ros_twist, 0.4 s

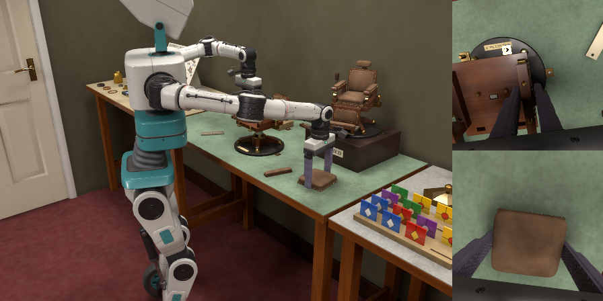R 580 -315 14, 0 0 -100, -84 -55 0, 111. L 434 130 139, 0 -1 -100, -41 91 -1, 24. Base. Camera -2 -1633 753, 17 90 -40, 98 -20 -4

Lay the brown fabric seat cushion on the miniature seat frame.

right_twist: {linear: {x: -0.017, y: 0.051, z: 0.104}, angular: {x: 0.01, y: 0.01, z: -0.01}}
right_gripper: {position: 0.101}
left_twist: {linear: {x: 0.001, y: 0.000, z: 0.129}, angular: {x: 0.00, y: 0.00, z: 0.00}}
left_gripper: {position: 0.024}
cmd_vel: {linear: {x: 0.000, y: 0.000}, angular: {z: 0.000}}
